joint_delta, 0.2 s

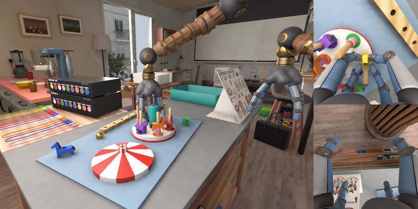R joints 50 -19 -74 118 -20 -111 -75, 408 11 130, 0 0 -100, 0 100 0, 195, tips 0 -110 179, 109 0 179, 0 109 179, -109 0 179. L joints -10 71 121 91 -67 -62 145, 519 563 63, -1 0 -100, 54 84 -1, 30, tips 0 24 178, 25 -2 178, 1 -25 178, -25 1 178. Torso joints 549. Base. Camera -259 548 346, 96 -3 -28, -3 -100 0

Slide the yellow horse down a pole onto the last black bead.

R501500499500500500500500 L500500500501501500499485t501495498i492507496m494506497r505494498 B500500500
